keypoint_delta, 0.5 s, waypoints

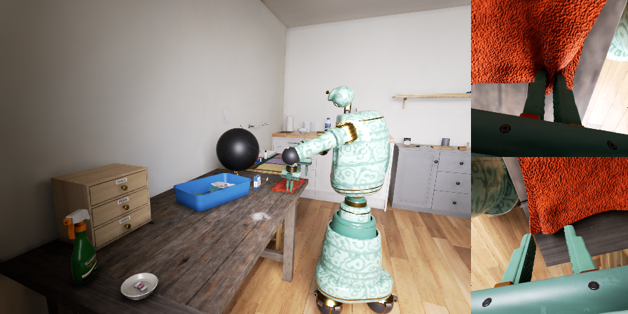R 487 484 1814, 1 100 0, -88 0 48, 36. L 343 520 1575, -5 100 5, 87 7 -49, 11. Base. Camera 539, 0 19 98, 100 0 0

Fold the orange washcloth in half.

R500500501499500499499499499 L500500500494500502505501496 B500500500
